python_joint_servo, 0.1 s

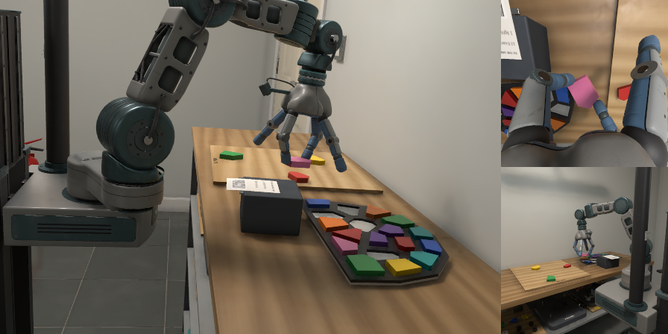R joints 63 -86 18 88 -5 79 -13, 478 7 103, -9 -2 -100, 75 65 -8, 56, tips 0 -37 158, 114 0 147, 0 38 157, -114 0 146. Torso joints 519. Base. Camera 187 -1038 359, 17 95 -26, 98 -15 9
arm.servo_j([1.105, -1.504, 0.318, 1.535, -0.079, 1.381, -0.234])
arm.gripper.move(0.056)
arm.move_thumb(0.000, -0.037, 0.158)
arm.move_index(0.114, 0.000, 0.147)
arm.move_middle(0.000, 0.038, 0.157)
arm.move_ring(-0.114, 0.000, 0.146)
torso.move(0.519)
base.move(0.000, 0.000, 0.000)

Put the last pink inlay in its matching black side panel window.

arm.servo_j([1.135, -1.409, 0.404, 1.419, -0.005, 1.439, -0.230])
arm.gripper.move(0.041)
arm.move_thumb(0.000, -0.033, 0.157)
arm.move_middle(0.000, 0.033, 0.156)
arm.move_ring(-0.114, 0.000, 0.147)
